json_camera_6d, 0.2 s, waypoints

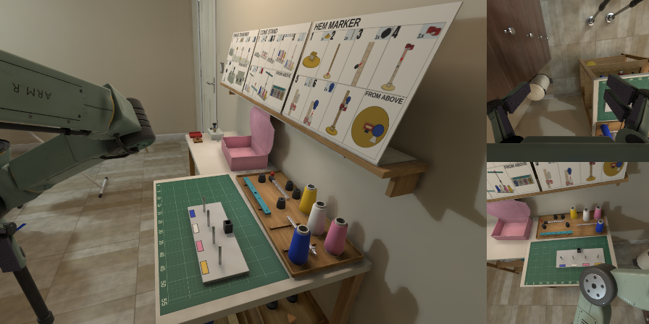R -267 154 219, -4 90 43, -21 -43 88, 120. Base. Camera 549, 4 -90 -43
{"arm": {"position": [-0.267, 0.154, 0.219], "rotation": [-0.977, 0.055, -0.207, -0.211, -0.429, 0.878], "gripper": 0.120}, "base": [0.000, 0.000, 0.000]}

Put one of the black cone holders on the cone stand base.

{"arm": {"position": [-0.267, 0.153, 0.220], "rotation": [-0.977, 0.055, -0.207, -0.211, -0.428, 0.879], "gripper": 0.120}, "base": [0.021, 0.039, 0.013]}
